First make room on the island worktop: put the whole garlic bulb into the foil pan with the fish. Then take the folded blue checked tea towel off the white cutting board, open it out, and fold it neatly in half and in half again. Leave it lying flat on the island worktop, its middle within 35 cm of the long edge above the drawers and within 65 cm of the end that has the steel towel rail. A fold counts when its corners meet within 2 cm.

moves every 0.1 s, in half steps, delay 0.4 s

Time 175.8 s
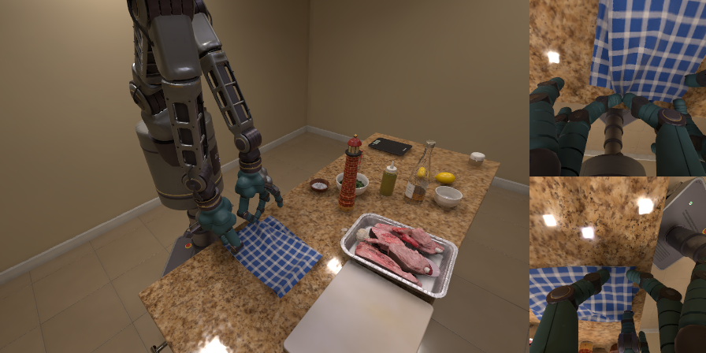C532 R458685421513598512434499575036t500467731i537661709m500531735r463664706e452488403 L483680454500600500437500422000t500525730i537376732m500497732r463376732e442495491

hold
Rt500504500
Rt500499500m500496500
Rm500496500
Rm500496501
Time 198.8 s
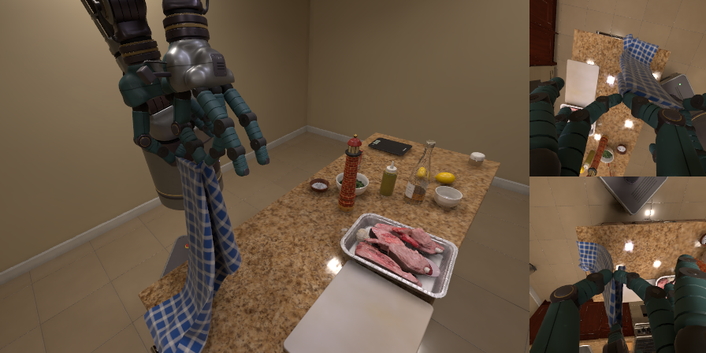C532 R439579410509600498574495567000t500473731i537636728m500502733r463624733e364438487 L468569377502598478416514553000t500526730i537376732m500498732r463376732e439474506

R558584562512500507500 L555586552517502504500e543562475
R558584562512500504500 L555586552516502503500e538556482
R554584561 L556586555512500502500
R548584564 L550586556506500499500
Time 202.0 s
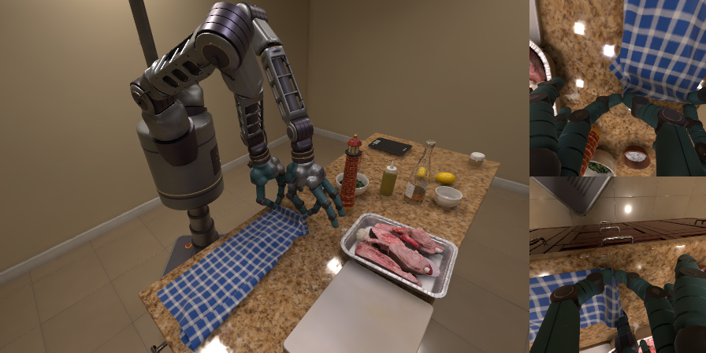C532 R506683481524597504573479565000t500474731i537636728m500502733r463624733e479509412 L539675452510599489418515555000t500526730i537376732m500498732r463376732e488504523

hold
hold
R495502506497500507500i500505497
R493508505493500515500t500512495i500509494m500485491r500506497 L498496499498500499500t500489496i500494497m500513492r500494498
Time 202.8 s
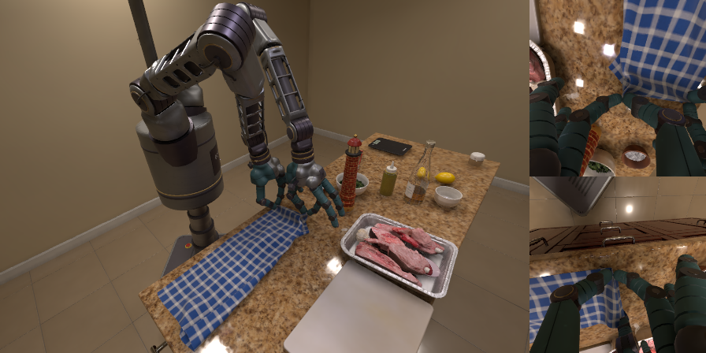C532 R506684481521598502574482565000t500474731i537637727m500502733r463624733e480509413 L539675452511599489418515555000t500526730i537376732m500498732r463376732e488504523

Rt500485504i500506495m500511501r500516487 L497486497i500486489r500489491
R493506505500502500500t500484504i500506495m500505500 L499476494i500491492
R498506506t500484505i500506494 L502472494
R499508507500500500500t500484505i500507494 L505474497
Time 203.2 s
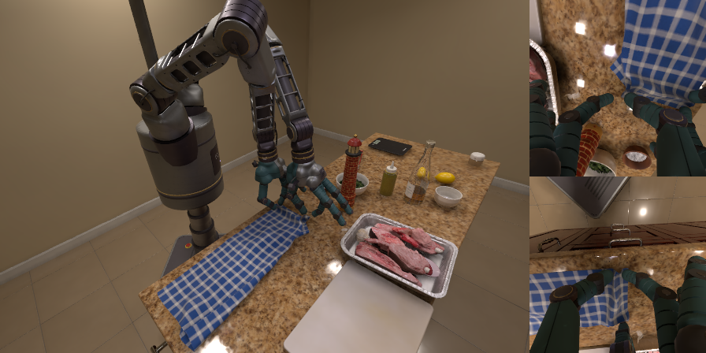C532 R506685481510599495575496566022t500475729i537652717m500526734r463654715e488505426 L539675451511599489418516555028t500531731i537347716m500474734r463345714e488504522

R498508506t500484505m500500501 L507474495
R498508506t500494502i500509492m500497499r500498502 L505472494
Rt500500501i500504496m500493498r500492507 L504472495
R496506505t500503500i500497503m500492497r500490508 L504474495
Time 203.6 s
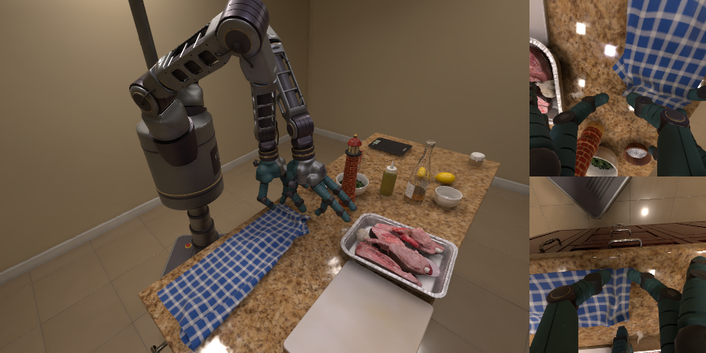C532 R506685482509599495575497566035t500470730i537654715m500533734r463665706e489505428 L540671450511599489418516555038t500534732i537336707m500468735r463336707e487502523

R498496506i500492506m500494499r500490508 L503476497502500501500
R499482507t500495503i500511490m500504502r500506495 L501476496503500503500
R497458503i500510491 L499466494505500504500
R490438497t500496502i500512490 L498458493507500508500
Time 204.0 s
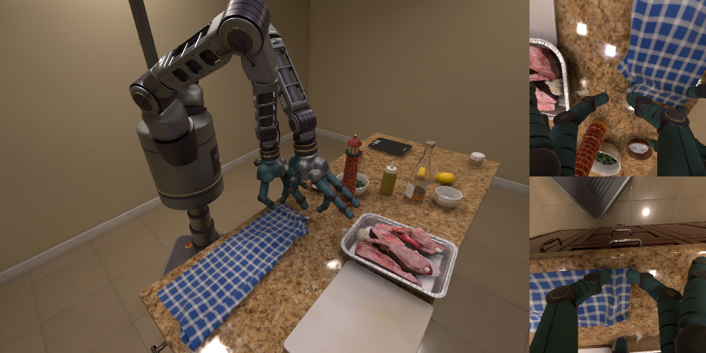C532 R507685482508599494575498566031t500469730i537656714m500529733r463660710e490504429 L541666449511599489418515555038t500534732i537336706m500468735r463336707e487500524

R466442472505500504500t500498500 L498462493507500508500
R441458445508502509500m500501500 L496476499506500505500
R425476424510504513500 L496490502505502504500
R417484418512504514500 L495494503505502504500
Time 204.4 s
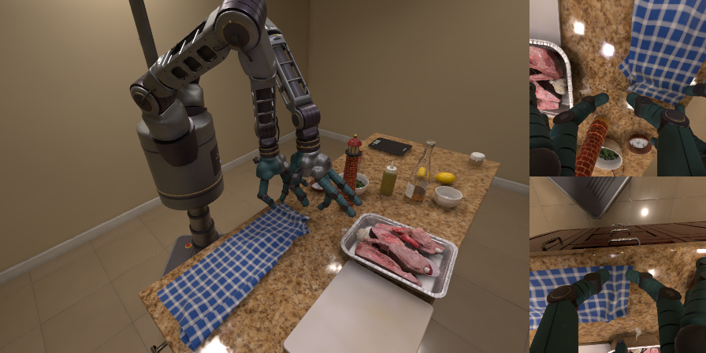C532 R507680482509599495575496566036t500466732i537661709m500530734r463663708e488501429 L542661447509599491418512556038t500534732i537336706m500468735r463336707e487499525

R413486417512504514500 L495496506505502504500
R414486415510504516500 L495494506503502503500
R413488417509506515500 L494494508503502503500
R416488417506508515500 L494496511503502503500
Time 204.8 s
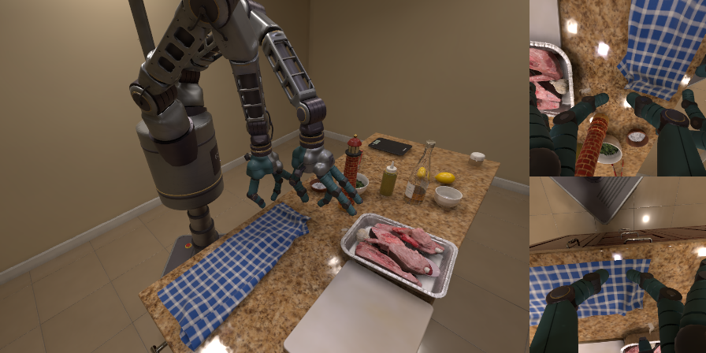C532 R494672470503600501576497565038t500465732i537665706m500531735r463664707e474487423 L541657447504600496418506557038t500534732i537336706m500468735r463336707e487500524

R417490415504516514500 L489500514503504503500
R418490414501526511500 L483504517500504503500
R421492416497536510500 L478508524502504501500
R427492418494544508500 L476512530500506500500
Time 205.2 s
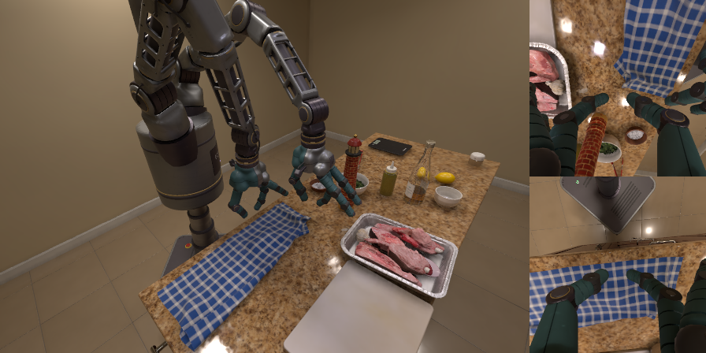C532 R476670452494599509578499562038t500465732i537665706m500531735r463664707e458479415 L540656448502600499419502558038t500534732i537336706m500468735r463336707e488502524

R431492419491548505500 L473514530500506500500
R435494422489546504500 L474514533500506500500
R436494423491546505500 L473514530500506500500
R436492423492546504500 L473514530502506501500
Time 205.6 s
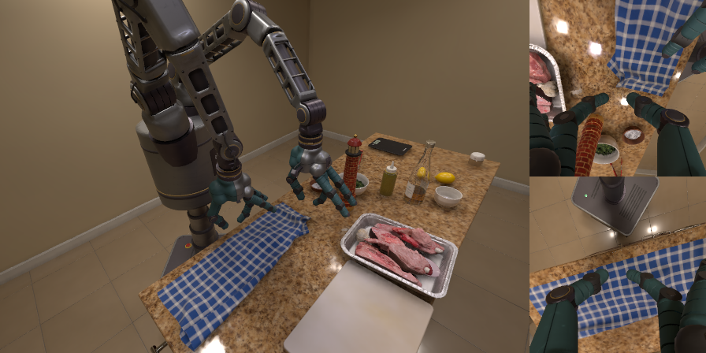C532 R459668433490599512590503544038t500465732i537665706m500531735r463664707e441476407 L537658451500600500421500561038t500534732i537336706m500468735r463336707e488501525

R436492423492546504500e450494486 L472514529502506501500
R435494425490546502500e452498487 L472514529502506501500
R436494426492546501500e456500488 L473516530500506500500
R438498427492544501500e460504486 L472516531499506502500
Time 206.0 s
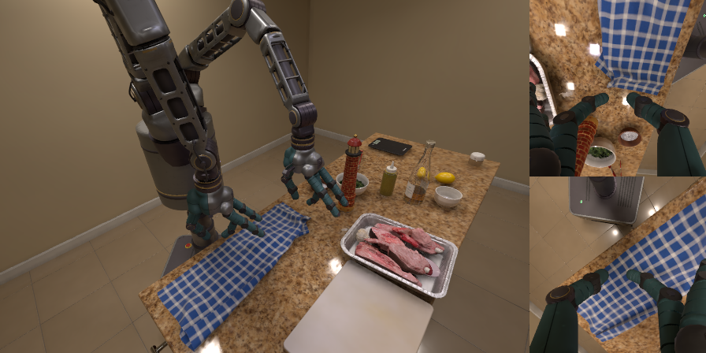C532 R446667416492599510599507509038t500465732i537665706m500531735r463664707e430472406 L532662458501600499424501564038t500534732i537336706m500468735r463336707e488498528

R438506427492542501500e467512481 L471518533500506503500
R440518428493542499500 L470524535502504501500
R441526432491540498500 L468530536
R443530436490536497500 L467530535500502500500
